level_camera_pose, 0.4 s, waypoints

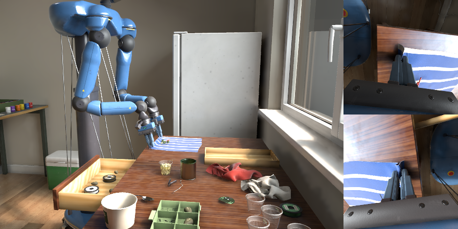R -118 446 1564, 27 96 -5, -95 27 17, 8. L -77 446 1796, 27 96 -4, 95 -28 -17, 2. Base. Camera 1215, 0 17 99, 100 0 0
R471611641527596495405527517008 L481611699527596496595472483002 B500500500

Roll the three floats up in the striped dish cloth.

R471611641526596495405526517008 L481611699526596495595473483002
